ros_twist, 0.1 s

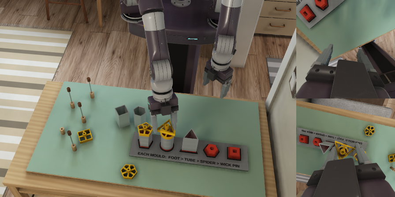R 589 3 1047, 30 12 -95, 38 -93 1, 59. L 371 177 1042, 0 0 -100, -66 -75 0, 79. Base. Camera 1287 50 2018, -64 -10 -76, -15 99 0

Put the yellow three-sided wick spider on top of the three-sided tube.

right_twist: {linear: {x: -0.014, y: 0.225, z: -0.040}, angular: {x: 0.01, y: -0.03, z: 0.29}}
right_gripper: {position: 0.049}
left_twist: {linear: {x: 0.000, y: 0.000, z: 0.000}, angular: {x: 0.00, y: 0.00, z: 0.00}}
left_gripper: {position: 0.079}
cmd_vel: {linear: {x: 0.000, y: 0.000}, angular: {z: 0.00}}
